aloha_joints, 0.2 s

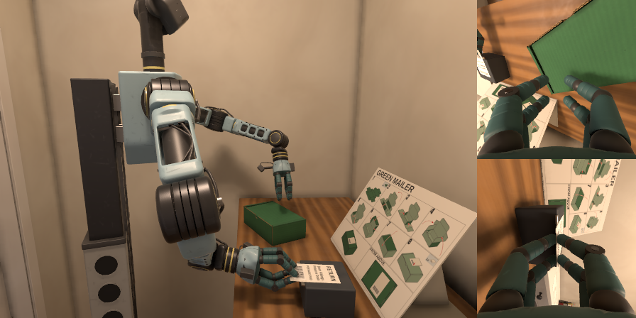R joints -1 58 -78 110 -65 -92 128, 332 -323 856, 90 -39 -17, 15 -7 99, 0, tips 19 -6 130, 19 7 131, -19 8 131, -19 -5 131. L joints 73 29 -93 82 98 -61 -64, 491 27 923, -9 -43 -90, 33 84 -43, 22, tips 18 19 131, 19 -19 131, -19 -19 131, -19 19 131. Torso joints 780. Base. Camera 19 -887 1260, 30 94 -19, 95 -31 -1
[1.281, 0.512, -1.615, 1.426, 1.715, -1.064, -1.113, 0.19, 0.018, 0.019, 0.131, 0.019, -0.019, 0.131, -0.019, -0.019, 0.131, -0.019, 0.019, 0.131, -0.024, 1.012, -1.355, 1.919, -1.131, -1.606, 2.242, 0.00, 0.019, -0.006, 0.130, 0.019, 0.007, 0.131, -0.019, 0.008, 0.131, -0.019, -0.005, 0.131, 0.780, 0.000, 0.000, 0.000]

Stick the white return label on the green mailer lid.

[1.281, 0.513, -1.615, 1.429, 1.714, -1.063, -1.112, 0.20, 0.018, 0.019, 0.131, 0.019, -0.019, 0.131, -0.019, -0.020, 0.131, -0.019, 0.019, 0.131, -0.026, 1.013, -1.357, 1.927, -1.134, -1.611, 2.237, 0.00, 0.019, 0.012, 0.120, 0.019, -0.021, 0.112, -0.019, -0.022, 0.112, -0.019, 0.024, 0.111, 0.780, 0.000, 0.000, 0.000]
